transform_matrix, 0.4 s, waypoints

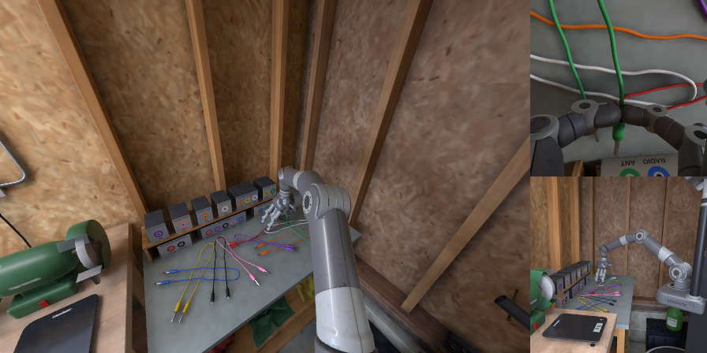R 753 -26 42, -1 5 -100, -37 93 5, 0, tips 0 -10 157, 30 101 174, 0 12 159, -30 103 172. Base. Camera 30 146 737, 86 -9 -50, -11 -99 0
matrix: -0.929 -0.369 -0.010 0.753 -0.369 0.928 0.055 -0.026 -0.011 0.055 -0.998 0.042; gripper: 0.000; thumb: 0.000 -0.010 0.157; index: 0.030 0.101 0.174; middle: 0.000 0.012 0.159; ring: -0.030 0.103 0.172
base: 0.000 0.000 0.000

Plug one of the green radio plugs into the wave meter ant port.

matrix: -0.894 -0.443 -0.070 0.784 -0.447 0.893 0.057 0.007 0.038 0.082 -0.996 0.034; gripper: 0.001; thumb: 0.000 0.002 0.150; index: 0.030 0.096 0.176; middle: 0.000 -0.007 0.148; ring: -0.030 0.095 0.176
